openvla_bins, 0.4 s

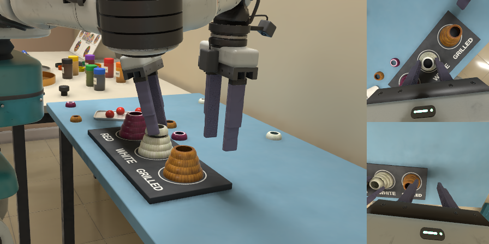R 66 27 780, -6 96 29, 40 28 -87, 64. L -58 8 951, 20 95 22, -25 27 -93, 48. Camera 361, 5 -96 -29

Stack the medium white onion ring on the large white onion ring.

128 128 128 128 128 128 127 128 131 129 128 128 128 93
